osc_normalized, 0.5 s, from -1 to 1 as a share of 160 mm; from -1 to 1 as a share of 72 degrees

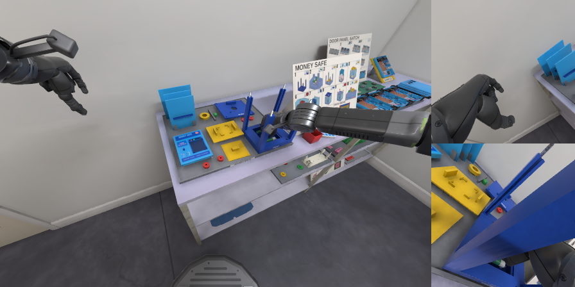R 628 -226 34, 18 -6 -98, 93 33 15, 10, tips 15 33 124, 23 57 125, 7 59 125, -10 43 56, -22 42 51. L 500 347 274, 24 9 -97, -91 -33 -26, 40, tips 15 -9 125, 15 -85 125, 6 -44 74, -10 -40 66, -21 -39 59. Base. Head 0 38. Camera 156 0 471, 68 0 -73, 0 -100 0

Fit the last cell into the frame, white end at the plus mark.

[-0.009, 0.020, -0.014, 0.048, 0.021, -0.001, 1.00, 0.000, 0.000, 0.000, 0.000, 0.000, 0.000, 0.000, 0.000, 0.000, 0.000, 0.000, 0.000, 0.000, 0.000, 0.000, 0.000, 0.000, 0.000, 0.000, 0.000, 0.000, 0.16, 0.000, 0.000, 0.000, 0.000, 0.000, 0.000, 0.000, 0.000, 0.000, 0.000, 0.000, 0.000, 0.000, 0.000, 0.000, 0.000, 0.000, 0.000, 0.000, 0.000]
